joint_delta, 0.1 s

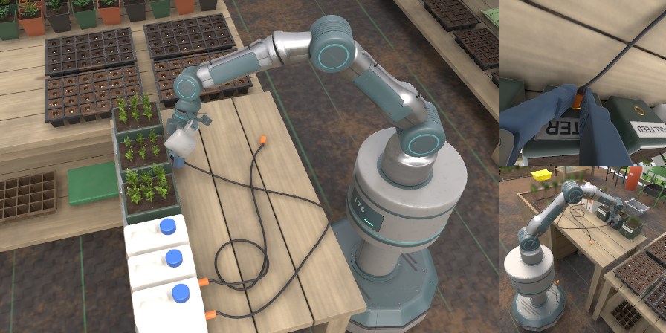R joints 32 39 76 22 54 -28, 662 -304 908, 33 14 -93, 23 95 23, 12. Torso joints 53. Base. Camera 966 597 1973, -34 -56 -76, -86 52 0

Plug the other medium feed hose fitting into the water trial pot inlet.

R501500500499501501488 B500500500
